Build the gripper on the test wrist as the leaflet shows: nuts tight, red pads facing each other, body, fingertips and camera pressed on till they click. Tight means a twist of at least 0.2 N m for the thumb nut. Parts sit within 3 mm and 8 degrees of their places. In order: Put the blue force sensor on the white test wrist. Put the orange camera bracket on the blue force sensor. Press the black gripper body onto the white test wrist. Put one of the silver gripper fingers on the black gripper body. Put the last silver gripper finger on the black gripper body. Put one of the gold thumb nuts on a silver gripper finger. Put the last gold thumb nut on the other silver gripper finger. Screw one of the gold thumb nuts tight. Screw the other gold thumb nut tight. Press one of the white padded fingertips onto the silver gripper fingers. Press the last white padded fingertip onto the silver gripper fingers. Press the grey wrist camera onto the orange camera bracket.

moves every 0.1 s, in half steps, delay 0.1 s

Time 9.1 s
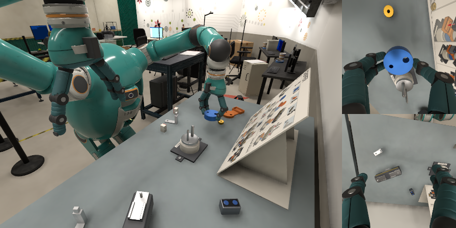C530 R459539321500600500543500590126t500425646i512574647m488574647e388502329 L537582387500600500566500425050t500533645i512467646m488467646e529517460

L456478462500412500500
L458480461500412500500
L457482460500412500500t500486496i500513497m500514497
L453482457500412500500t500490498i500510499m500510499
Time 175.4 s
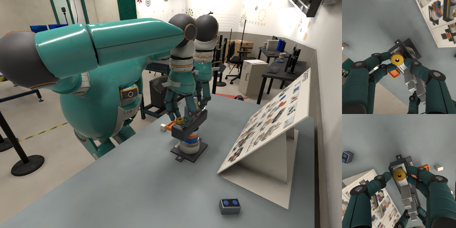C530 R505566354500600500440500580031t500476645i512524647m488524647e440516319 L527567380500600500529500404028t500522644i512474646m488480645e528522453

L502500500500500500500t500503501i500502500
L498500500t500502501m500499501
hold
R500486500 L501490504m500503500
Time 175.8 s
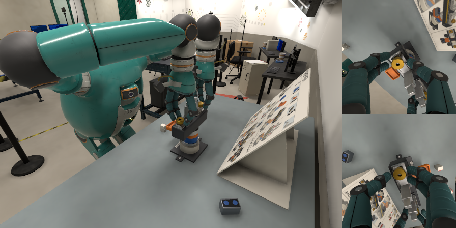C530 R505566354500600500440500580031t500476645i512524647m488524647e440516319 L527567380500600500529500404034t500525645i512475646m488473646e528522453

R500466500 L503472513m500502500
R484456514500486500500 L510468542500496500500
R457462539500464500500t500499500 L519482579500494500500
R443484556500442500500t500497500i500502500m500502500 L527498606500490500500
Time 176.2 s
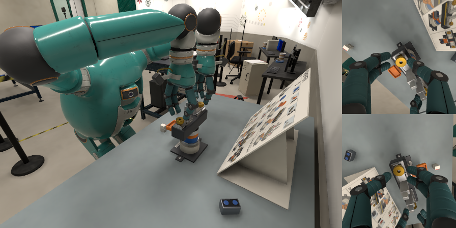C530 R501558357500600500430500571031t500476645i512524647m488524647e438513320 L529562389501600500531500405033t500525646i512476646m488475646e531519462

R441510561500424500500 L529506615500488502500
R448526559500416500500e495504497 L528510617501486502500
R458530559500414502500e508502502 L529510615501486502500
R474528563501414502500 L529508615502484500500
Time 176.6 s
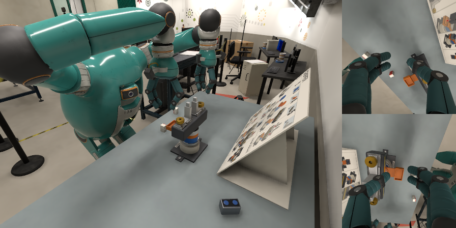C530 R490562370501600499402501519035t500473645i512525647m488525647e437514319 L535564414500600499540499408033t500525646i512476646m488475646e539521487

R485528568501414502500 L528510617502484500500
R497528569500414500500 L528510617500484502500
R505532571500414500500 L530510617501484502500
R510544573502414500500e567520529 L531508615502486500500e472502610
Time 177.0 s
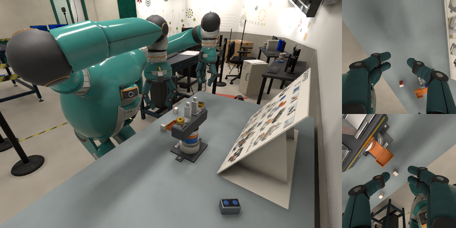C530 R488569385500600499410500456035t500473645i512526647m488526647e448517323 L541566440500600499551499414033t500525646i512476646m488475646e537523513

R511562569502416500500e568530532 L529510615502486500500e462500608
R508576551500436500500e556540523 L526510608500488500500e459504597
R504584526500466500500e535546509 L523508595500490500500e458504582
R500576506502486500500 L518504575502494500500
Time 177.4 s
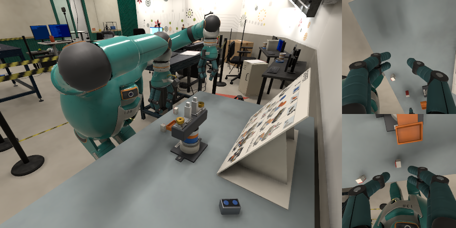C530 R490584396500600499440499420036t500473645i512526647m488526647e460525328 L547568464500600499559499419033t500525646i512476646m488475646e528524534

R500558500 L513504553502496500500
R500532500500500498500 L509502531
R500512500 L505502514
hold
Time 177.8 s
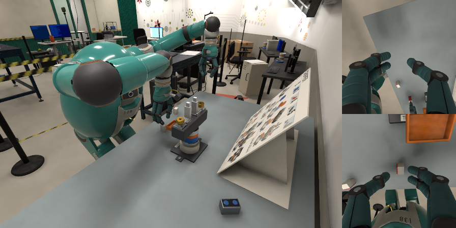C530 R490592396500600500442500419036t500473645i512526647m488526647e462530328 L549568471500600500560500420033t500525646i512476646m488475646e525524540

hold
hold
hold
hold
R499500498
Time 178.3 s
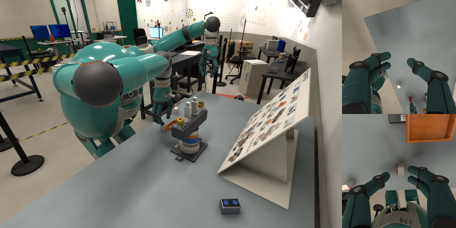C530 R490592396500600500442500419036t500473645i512526647m488526647e461530328 L549568471500600500560500420033t500525646i512476646m488475646e525524540

hold
hold
R500502500
R495516497500504500500
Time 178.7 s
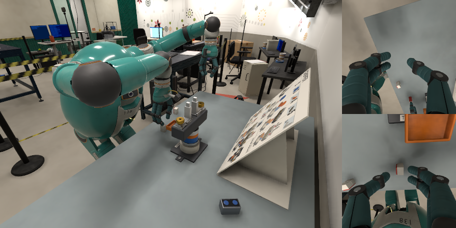C530 R490593396500600500441500419036t500473645i512526647m488526647e461530327 L549568471500600500560500420033t500525646i512476646m488475646e525524540

R491532496500506500500t500504500i500495500m500495500
R493538496t500505500i500494500m500494500
R496532499t500505500i500494500m500494500
R500520500t500505500i500494500m500494500
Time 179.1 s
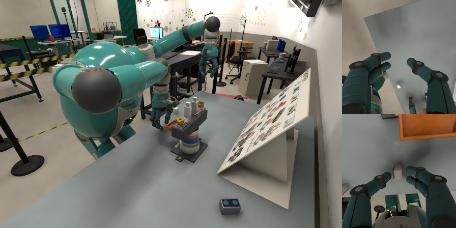C530 R489600395500600500439500421026t500477645i512520647m488520647e461534326 L549568471500600500560500420033t500525646i512476646m488475646e525524540

Rt500505500i500494500m500494500
Rt500505500i500494500m500494500
Rt500505500i500494499m500494499
Rt500501500i500498499m500498499
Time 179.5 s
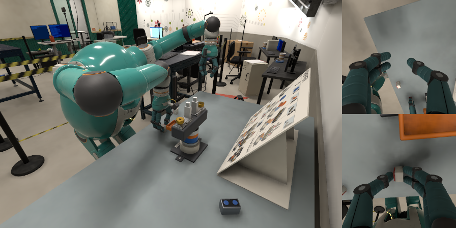C530 R489601395500600500439500421016t500482646i512515647m488515647e461535326 L549568471500600500560500420033t500525646i512476646m488475646e525524540

Rt500506498i500495498m500495498
Rt500513494i500491496m500491496
Rt500517492i500488495m500487495
R500496500t500516493
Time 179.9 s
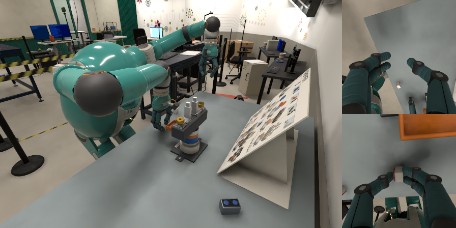C530 R489600395500600500439500420014t500483645i512514646m488514647e461535326 L549568471500600500560500420033t500525646i512476646m488475646e525524540

R500476500i500487495
R503452497
R510424484e480452497
R520402470
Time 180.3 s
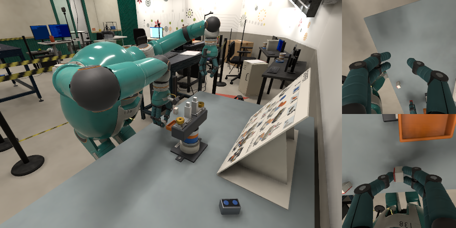C530 R490591394500600500439500421014t500483645i512514646m488514647e459529326 L549568471500600500560500420033t500525646i512476646m488475646e525524540

R530396456502500500500
R537398445
R538400440502498500500
R541402438
